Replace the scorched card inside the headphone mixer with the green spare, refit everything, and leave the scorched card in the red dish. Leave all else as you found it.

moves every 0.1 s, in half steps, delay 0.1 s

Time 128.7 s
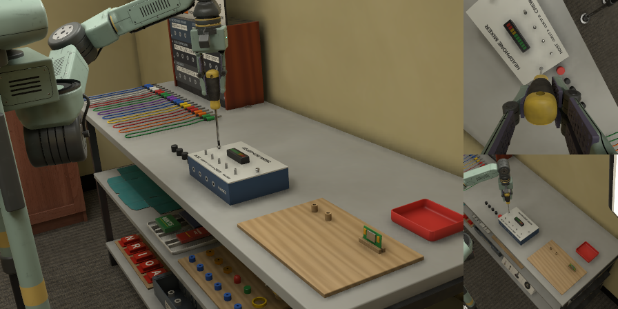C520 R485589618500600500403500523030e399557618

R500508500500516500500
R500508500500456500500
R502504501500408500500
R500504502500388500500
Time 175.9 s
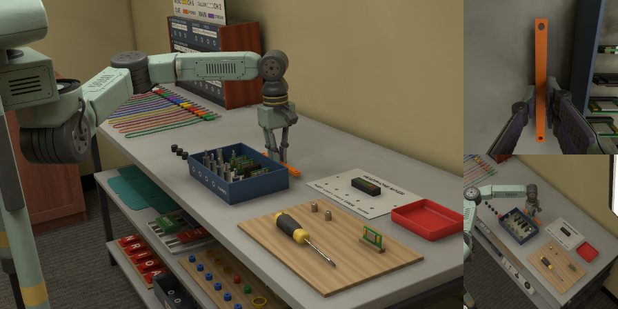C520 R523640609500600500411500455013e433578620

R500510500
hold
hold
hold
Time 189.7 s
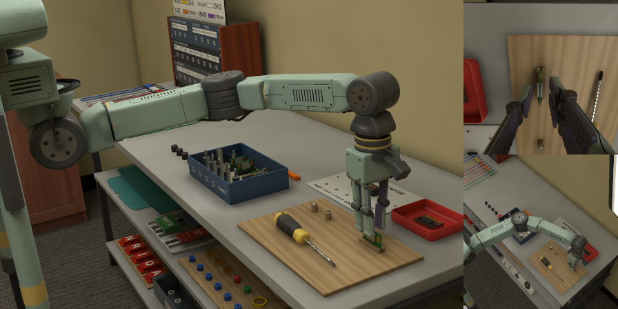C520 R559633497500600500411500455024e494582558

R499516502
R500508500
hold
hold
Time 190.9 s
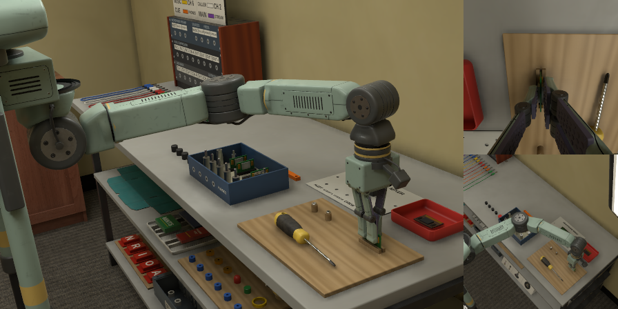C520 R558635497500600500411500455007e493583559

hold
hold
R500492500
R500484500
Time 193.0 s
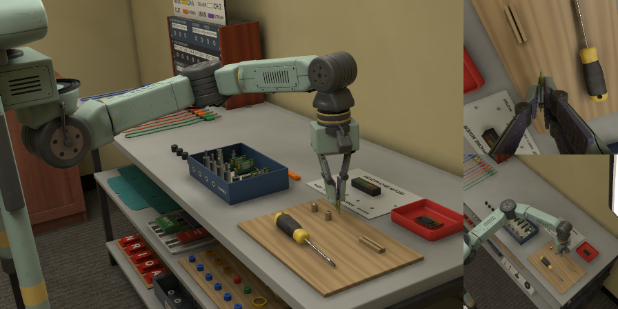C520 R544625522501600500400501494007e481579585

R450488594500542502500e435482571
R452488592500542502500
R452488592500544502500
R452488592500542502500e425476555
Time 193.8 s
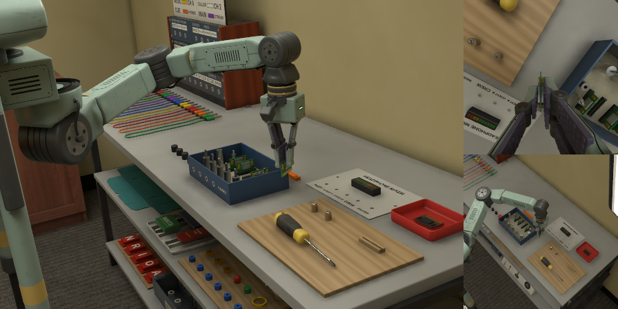C520 R521620564500600500419500558007e445574615

R451488590500542502500e420474527
R451490590502542501500
R455500587500540500500e425500522
R462524573500534500500e434496516
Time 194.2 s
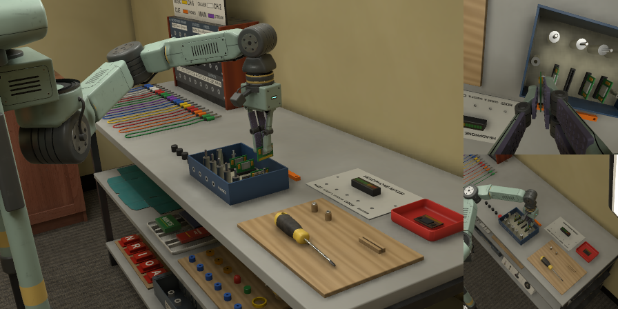C520 R511618584500600500441500581007e427572620

R470548554500526500500e451510512
R483552531502514501500
R495542512
R500522502502502500500
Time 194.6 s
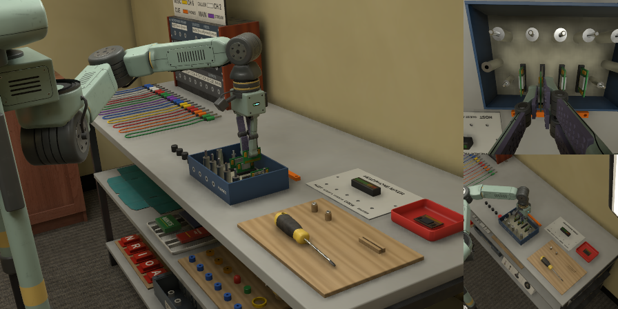C520 R505626594500600500454500589007e420574622

hold
hold
hold
hold
R500512500
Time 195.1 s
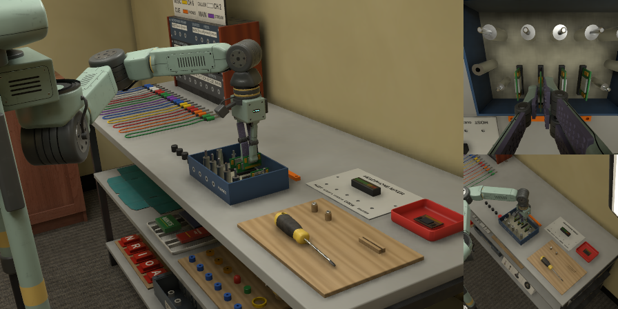C520 R505628594500600501455499589007e420575622

R500526500498500500500
R500526500
R498520500
R498516500
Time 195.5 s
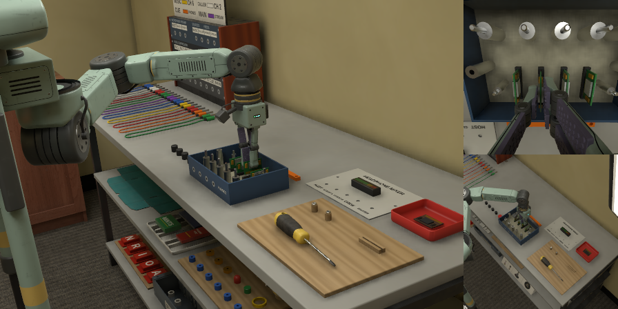C520 R505633594500600500455500589007e420578623

R500514500
R502510500
hold
hold
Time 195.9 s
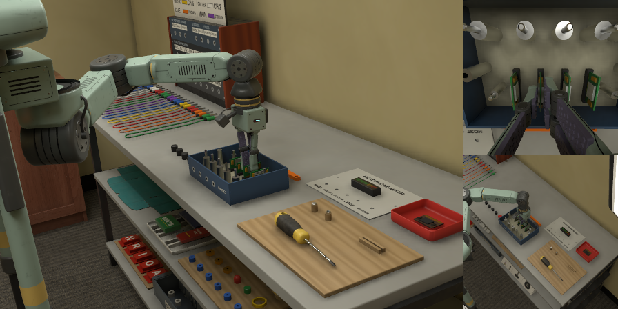C520 R505634594500600500455500589007e420578623

R500516500
R500524500
R502522500
hold
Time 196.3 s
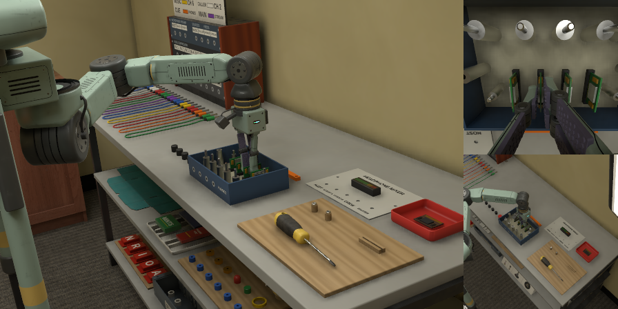C520 R505635594500600500455500589007e420579623

hold
R502526500
R502530500
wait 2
R502522500
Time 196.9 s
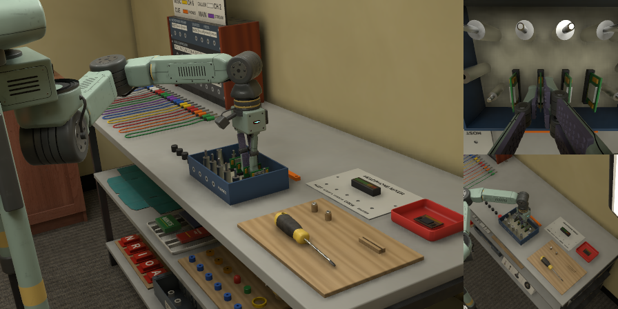C520 R505635594500600500455500589007e420579623

R502514500
R502506500
R502500500
hold
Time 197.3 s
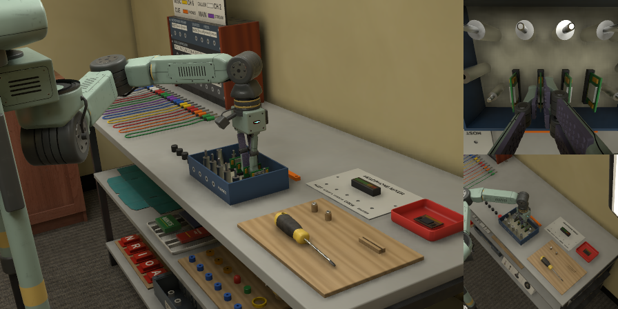C520 R505635594500600500455500589007e420579623

R502498500
hold
hold
R502498500500500500516
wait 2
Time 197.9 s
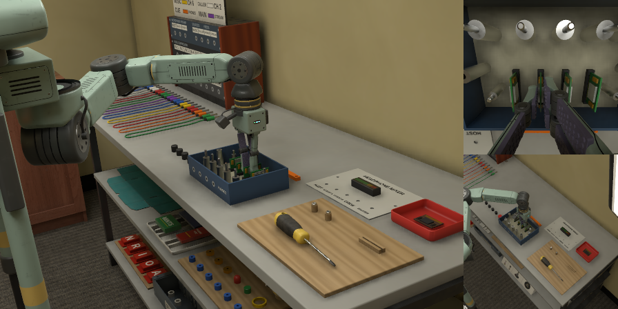C520 R505635594500600500455500589012e420578623

hold
hold
hold
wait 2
R500486500
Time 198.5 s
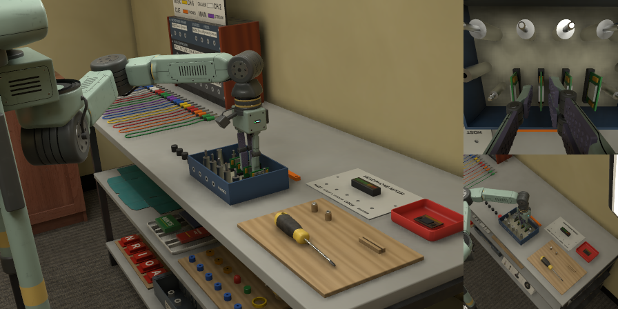C520 R505635594500600500455500589023e420578623

R500468500500498500500
R503452503500492500500
R506446507500484500507
R513458509500470500500
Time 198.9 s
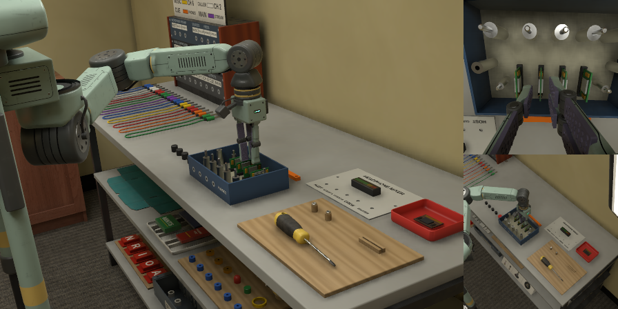C520 R506626595500600500449500586023e420574622

R517476512500456500500
R523490519500442500500
R528496522500432500500
R528498524500428500500
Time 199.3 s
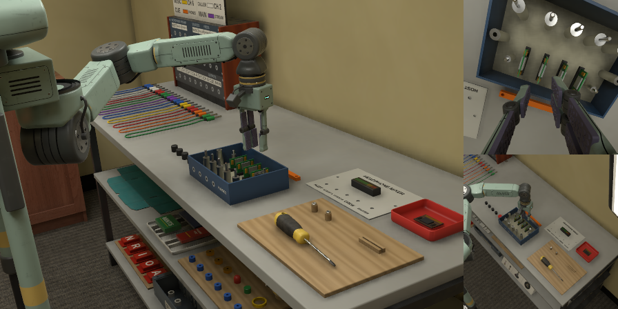C520 R511622598500600500419500559030e423570621

R530498524500424500500
R530500524502424500500
R530500524502424500500
R528498524500426500500
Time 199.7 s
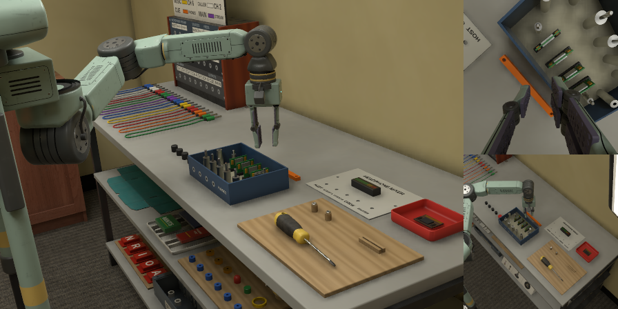C520 R516622603500600500401500513030e427568619

R528498524500428500500
R525502519502438500500
R518510514502450500500
R510534508500472498500
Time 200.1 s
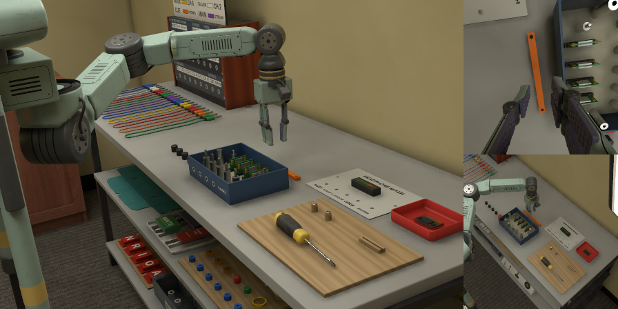C520 R522623608499600500409499459030e433566617

R503558505500488498500
R500556502
R500540500
R500518500
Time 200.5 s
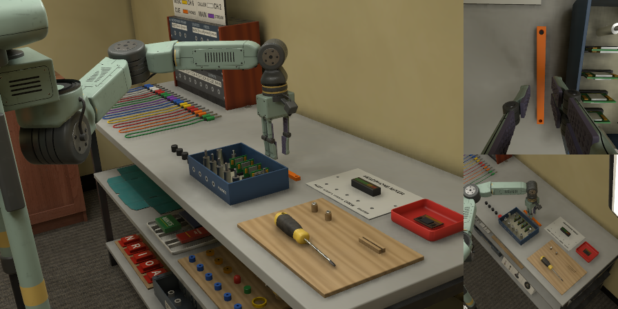C520 R523633608500600500411500454030e433570618

R500506500
hold
hold
R500512500
R500524498
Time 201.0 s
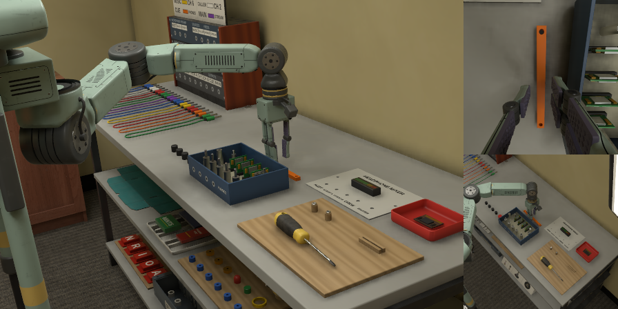C520 R523634608500600500411500454030e433571619

R500530498
R500526500
R500520500
R500514500
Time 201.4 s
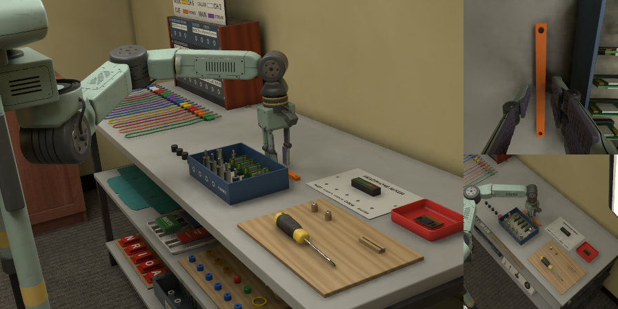C520 R523640608500600500411500454030e433574619

R500508500
hold
hold
R500500500500500500477
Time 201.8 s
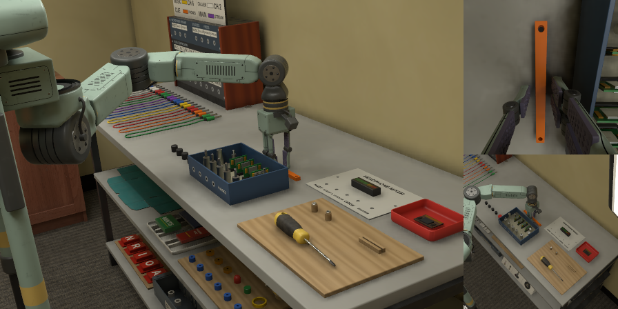C520 R523642608500600500411500454030e433575619

hold
hold
hold
hold
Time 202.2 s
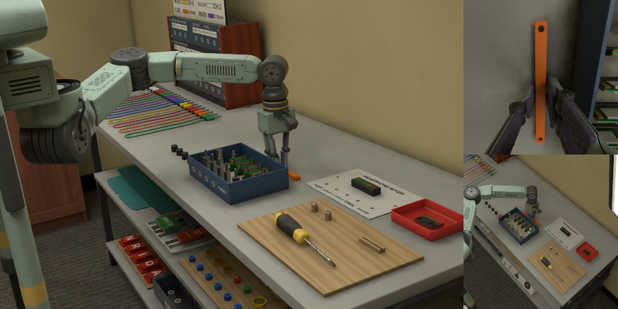C520 R523642608500600500411500454014e433575619

hold
hold
hold
hold
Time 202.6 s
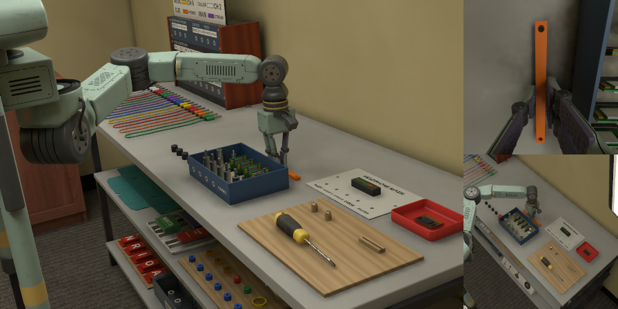C520 R523642608500600500411500454013e433575619

hold
R500484500
R500466500
R500446500
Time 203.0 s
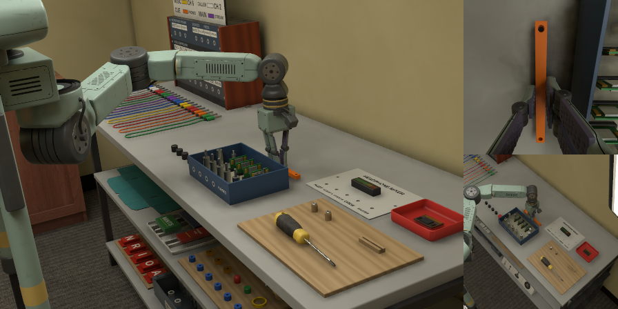C520 R523638608500600500411500454013e433573619

R495430497
R479422489
R460426481
R442442471
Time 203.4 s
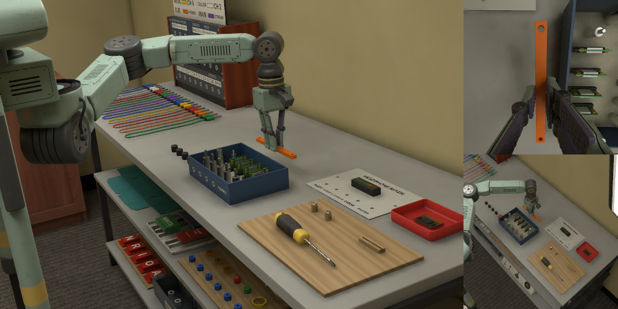C520 R519623606501600500411501454013e429565618

R428464466
R432496467
R444520472499500502500
R467532483
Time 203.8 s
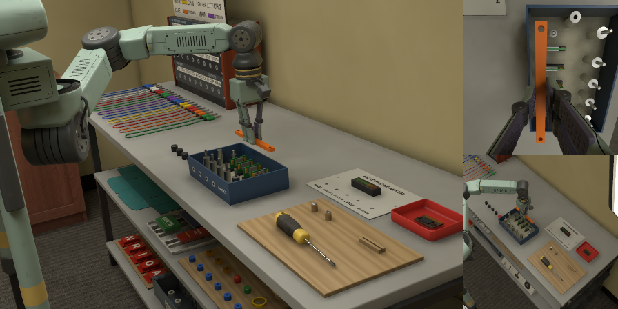C520 R505620599501600500411501454013e416562619

R488530493
R498520499
hold
hold
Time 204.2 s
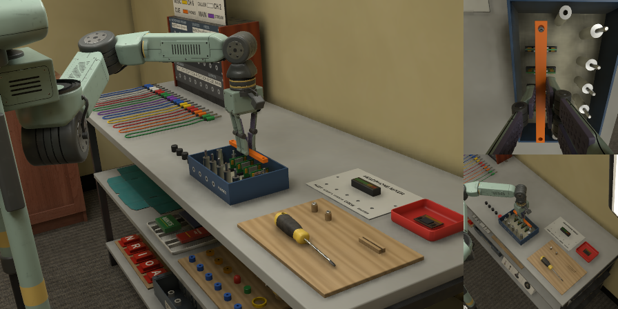C520 R503624598500600500411500454013e415563620

hold
R500510500
R500518500
R500518500
R500514500
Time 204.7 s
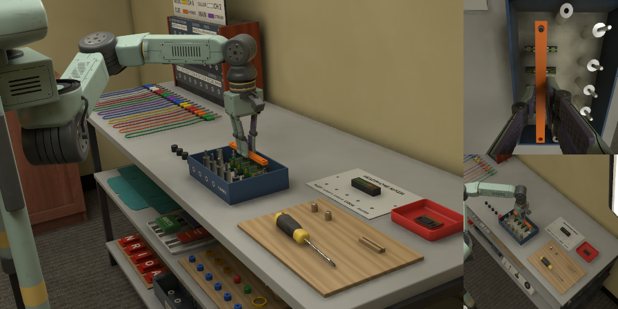C520 R503627598500600500411500454013e415565620

R500514500
R500514500
R500516500
R500516500
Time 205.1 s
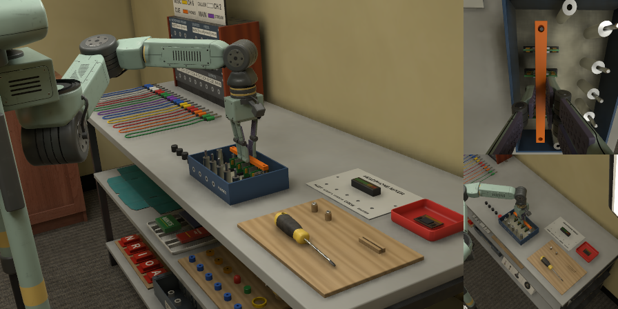C520 R503630598500600500411500454013e416566621

R500510500
hold
hold
R500504500500500500517
hold
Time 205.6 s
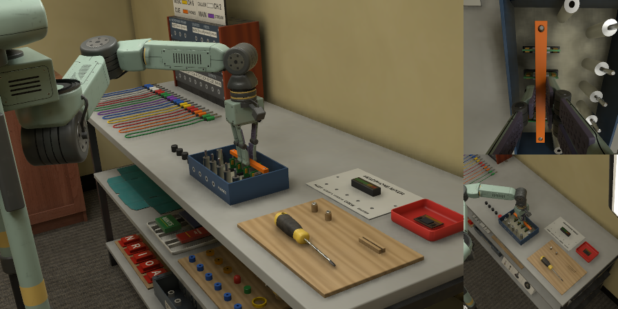C520 R503631598500600500411500454013e416567621

hold
hold
hold
hold
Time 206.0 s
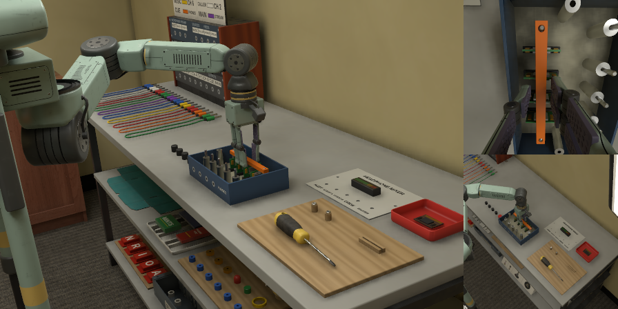C520 R503631598500600500411500454030e416567621

hold
hold
R500484500
R502466500
R507444496
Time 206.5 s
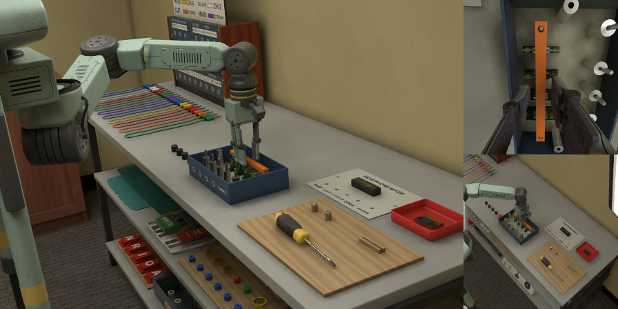C520 R503628598500600500411500454030e416565621

R520438489500500500512
R550460476
R575492462
R588506454
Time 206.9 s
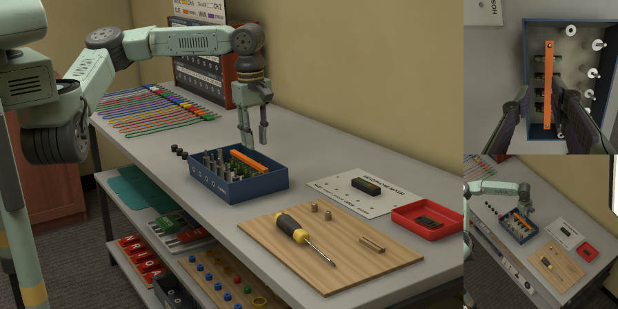C520 R513620593500600500411500454030e426561618

R588508454
R590506454
R588508456
R592508454
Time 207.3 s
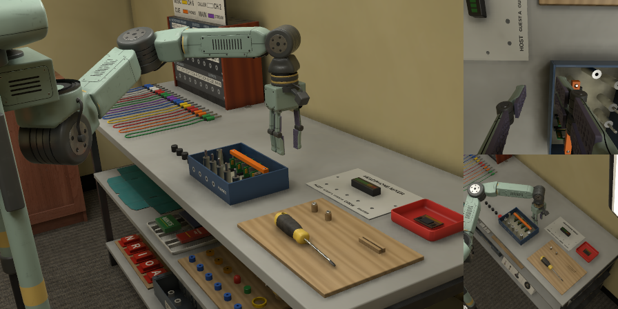C520 R530621585499600500411499454042e441562613

R590508454
R590506454
R586508457
R590508456
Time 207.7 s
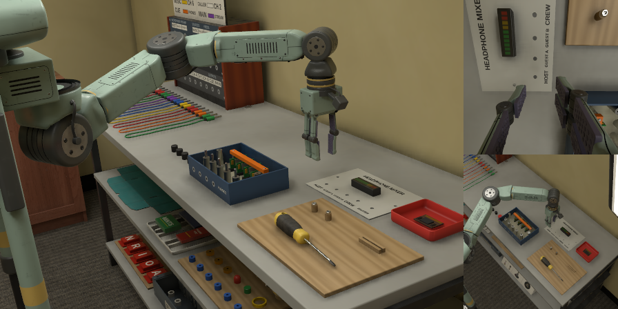C520 R552623574499600499411499454042e465566598

R586512457501500498500
R577524461
R561542471
R536544485
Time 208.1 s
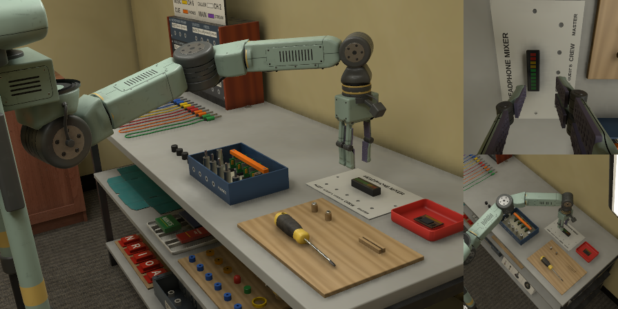C520 R568628566499600500411499454042e480571584

R513536495
R502520501
hold
hold
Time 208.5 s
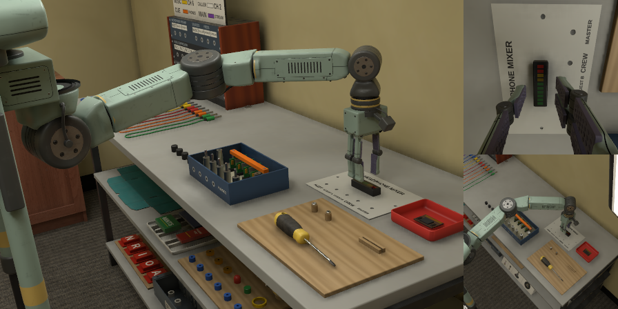C520 R570633565500600500411500454042e481574583

hold
R500512500
R500526500
R500532500
R500530500
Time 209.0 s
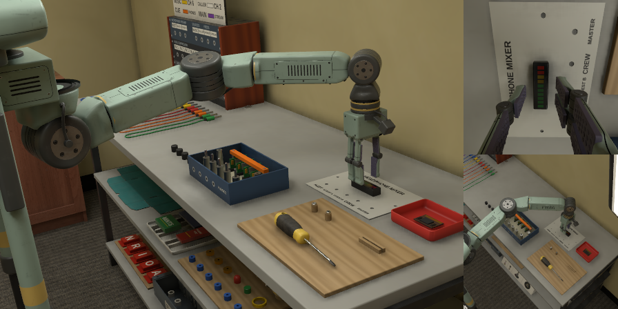C520 R570636565500600500411500454042e481575583

R500524500
R500516500
hold
hold
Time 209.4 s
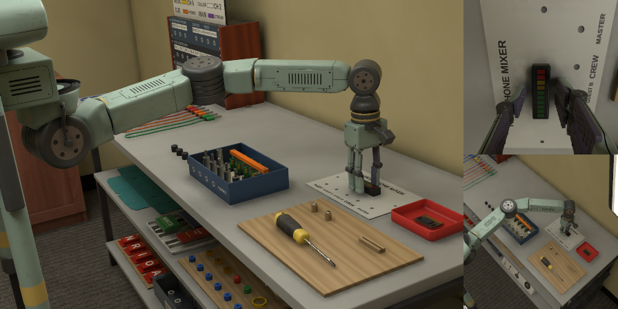C520 R570641565500600500411500454042e481578584

R500500500500500500471
hold
hold
hold
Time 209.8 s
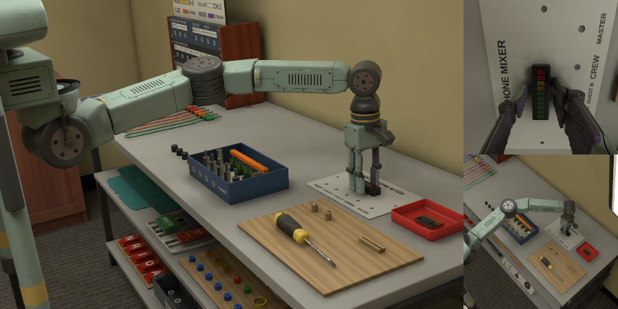C520 R570641565500600500411500454034e481578584

hold
hold
hold
hold
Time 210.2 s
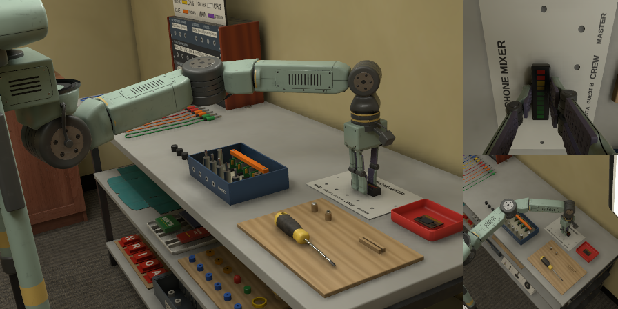C520 R570641565500600500411500454024e481578584

hold
hold
R500482500
R499462502
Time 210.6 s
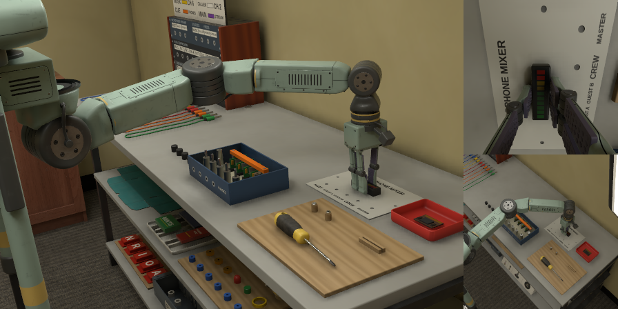C520 R570640565500600500411500454023e481577584

R489434505
R478418509
R455420519
R433434528
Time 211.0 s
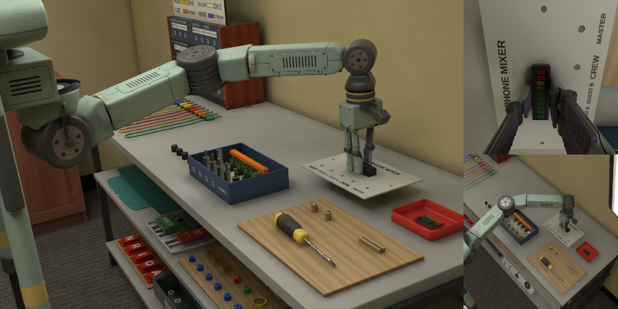C520 R565625567500600500411500454023e477569588

R414458535
R408478538
R406490539
R406492539
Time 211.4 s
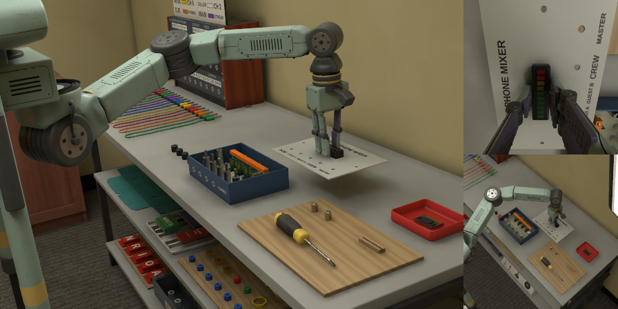C520 R546619575501600500411501454023e459563603

R403492542
R405492541
R406492539
R404492539
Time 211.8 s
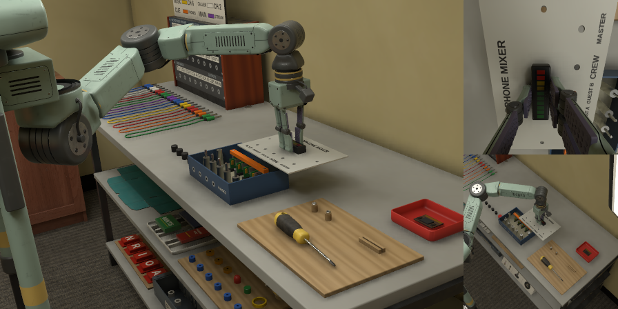C520 R525617583501600500411501455023e439560613

R403492540
R405492541
R412492537
R420498533
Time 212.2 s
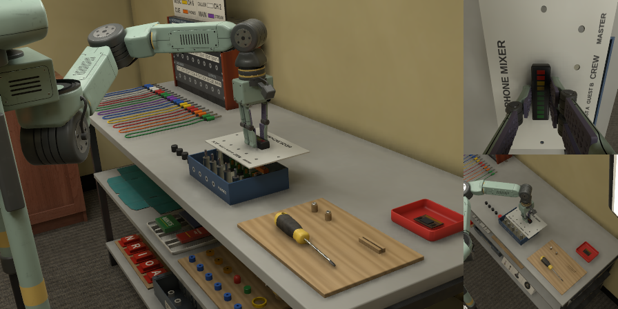C520 R507616591501600500411501454023e423560618

R445510521
R474520510
R493516504
hold
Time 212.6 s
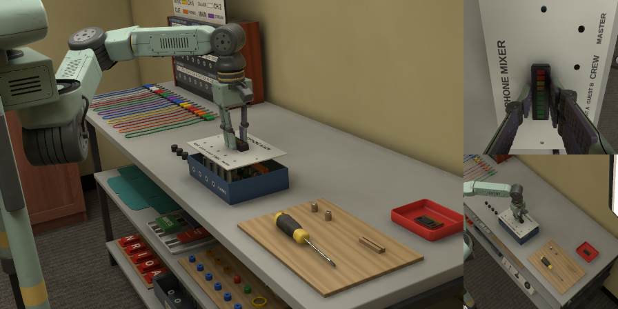C520 R497619595500600500411500454023e410561620

hold
R500498500
R500500500
R500506500
R500512500
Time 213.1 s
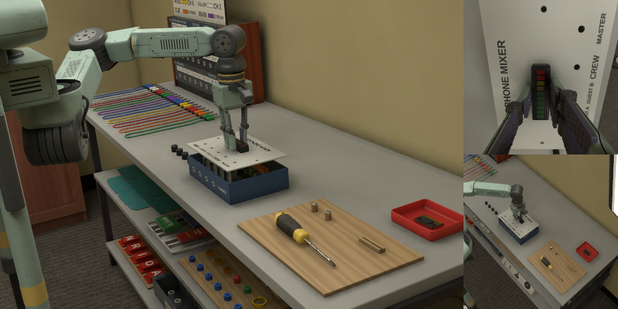C520 R497620595500600500411500454023e410562620

R500514500
R500512500
R500514500
R500516500
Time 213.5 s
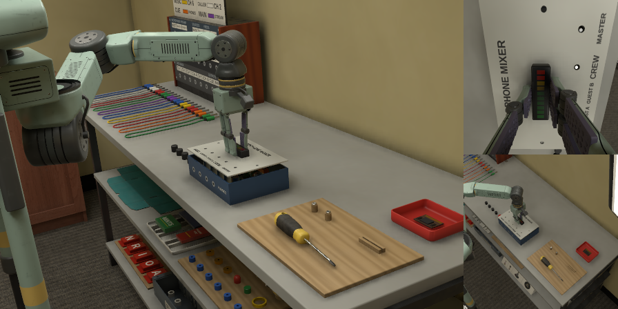C520 R497623595500600500411500454023e410563620

R500518500
R500516500
hold
hold
